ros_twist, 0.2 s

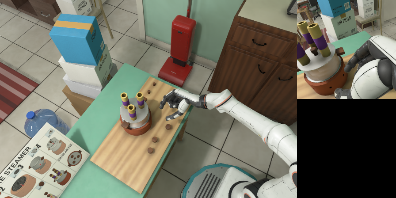R 588 -107 159, 37 64 -68, 86 -50 -1, 28, tips 22 32 177, 21 101 178, 9 62 105, -14 57 94, -30 56 85. Camera 356 289 1090, 32 -38 -87, -82 -57 -5

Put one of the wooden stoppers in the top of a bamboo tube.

twist: {linear: {x: -0.120, y: -0.010, z: -0.189}, angular: {x: -0.22, y: 0.09, z: -0.03}}
gripper: {position: 0.028}
thumb: {thumb_x: 0.000, thumb_y: 0.000, thumb_z: 0.000}
index: {index_x: 0.000, index_y: 0.000, index_z: 0.000}
middle: {middle_x: 0.000, middle_y: 0.000, middle_z: 0.000}
ring: {ring_x: 0.000, ring_y: 0.000, ring_z: 0.000}
little: {little_x: 0.000, little_y: 0.000, little_z: 0.000}
